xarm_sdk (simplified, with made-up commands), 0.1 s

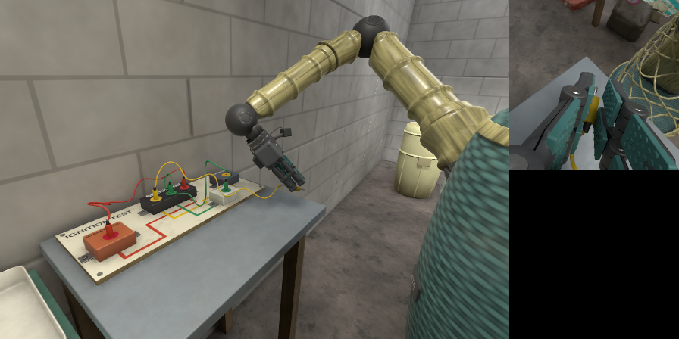R 491 -262 926, -62 -25 -75, -35 94 -2, 12. Camera 316 399 1221, 39 -85 -36, -91 -42 2
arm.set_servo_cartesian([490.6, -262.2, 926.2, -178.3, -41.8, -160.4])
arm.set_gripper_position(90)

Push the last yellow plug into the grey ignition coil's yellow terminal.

arm.set_servo_cartesian([514.4, -267.1, 979.5, -175.5, -32.0, -165.6])
arm.set_gripper_position(0)
